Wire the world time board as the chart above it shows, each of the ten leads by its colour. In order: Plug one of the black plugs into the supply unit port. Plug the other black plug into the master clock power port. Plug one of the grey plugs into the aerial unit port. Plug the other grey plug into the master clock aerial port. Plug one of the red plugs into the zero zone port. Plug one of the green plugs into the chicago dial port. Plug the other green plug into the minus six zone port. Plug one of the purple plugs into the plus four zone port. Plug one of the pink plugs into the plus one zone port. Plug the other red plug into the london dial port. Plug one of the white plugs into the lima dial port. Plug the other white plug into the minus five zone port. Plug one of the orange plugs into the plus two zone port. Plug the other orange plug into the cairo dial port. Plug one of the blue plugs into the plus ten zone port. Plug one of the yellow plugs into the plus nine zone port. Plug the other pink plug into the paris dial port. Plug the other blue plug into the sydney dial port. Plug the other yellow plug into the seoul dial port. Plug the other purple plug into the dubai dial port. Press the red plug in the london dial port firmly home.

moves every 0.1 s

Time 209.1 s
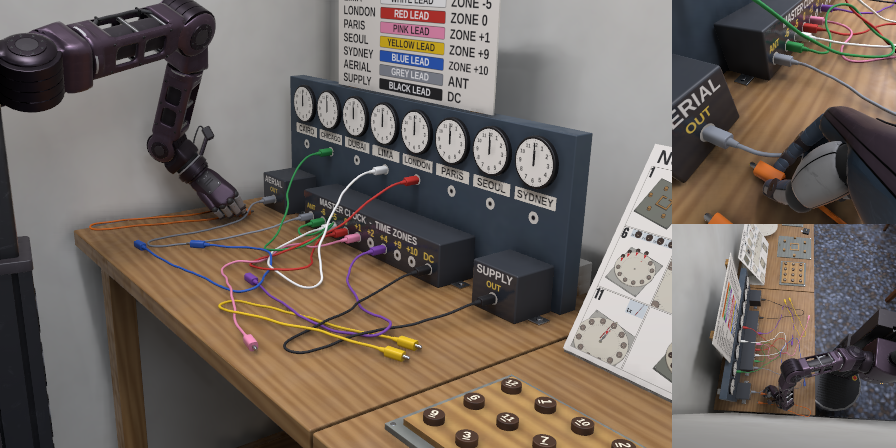C518 R453622645537576554563522426001t513529605i513549605m506536559r492533552l482533548e435527612

R496487497t501517494i502486495r500500498
R493473492499500500500m500500497r500500498l500500498
R490464479498500500500t502512497i502490497r500500498l500500498e503468487
R492464466497501499500t502513496i502488496m500500497r500500498e498462487
R499467457497502498500t502514495i502486495r500501498l500500498e500463482
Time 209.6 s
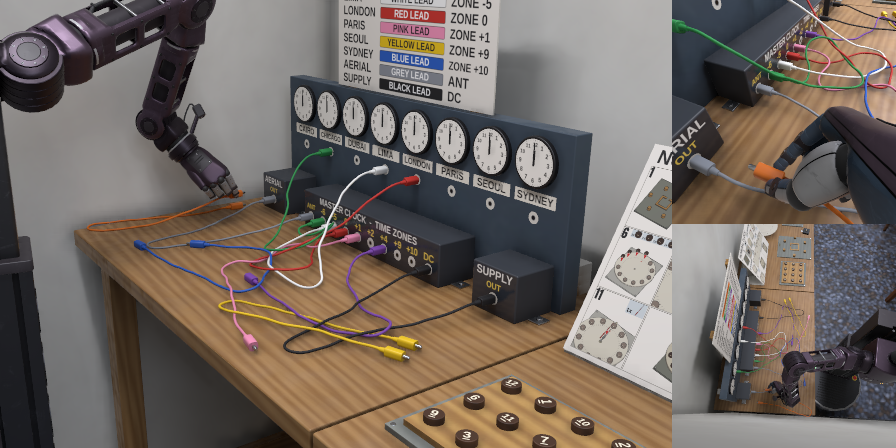C518 R450608635537578551563520425001t512530604i513550605m506537555r492533549l482533545e436515607

R509472453497502498500t503516494i503484494l500501498e504467477
R520479452497502499500m500501499r500501499e505471475
R527485452496502499500r500501499
R531491451496502499500m500501499l500501499
R532495452496502498500
